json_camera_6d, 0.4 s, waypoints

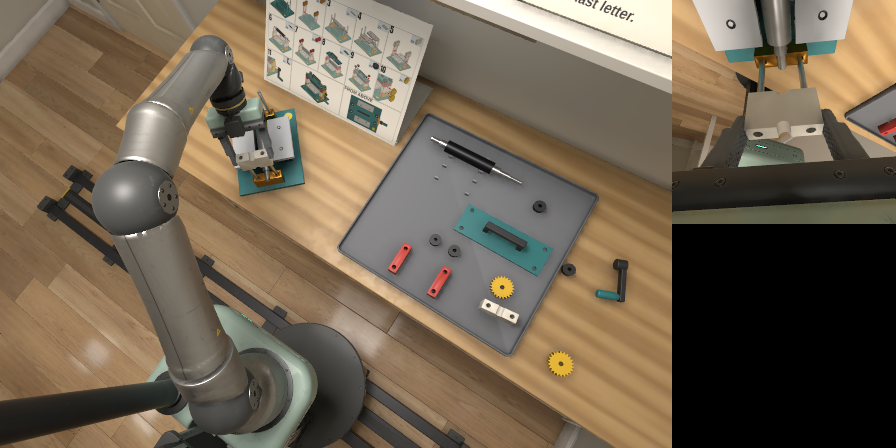R -186 -151 921, 19 69 69, 98 -19 -9, 71. Base. Camera 958, -14 -29 -95
{"arm": {"position": [-0.186, -0.151, 0.921], "rotation": [-0.067, -0.696, 0.715, 0.979, -0.185, -0.089], "gripper": 0.071}, "base": [0.000, 0.000, 0.000]}

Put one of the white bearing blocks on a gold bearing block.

{"arm": {"position": [-0.178, -0.135, 0.972], "rotation": [-0.068, -0.694, 0.717, 0.978, -0.187, -0.089], "gripper": 0.059}, "base": [0.000, 0.000, 0.000]}
